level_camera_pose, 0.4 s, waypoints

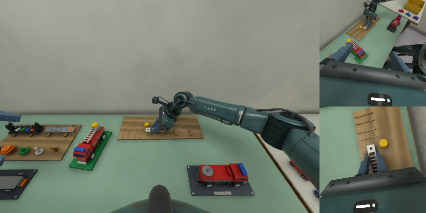R -26 477 408, -57 82 0, -2 -1 100, 21. L -335 231 175, 73 57 38, 43 6 -90, 110. Base. Head 0 40. Camera 509, 0 64 77, 100 0 0
R494619352443582500498499600021 L416558294573557538543506410110 B500500500 E500500

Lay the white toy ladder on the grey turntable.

R499611346443582500498499600000 E501500
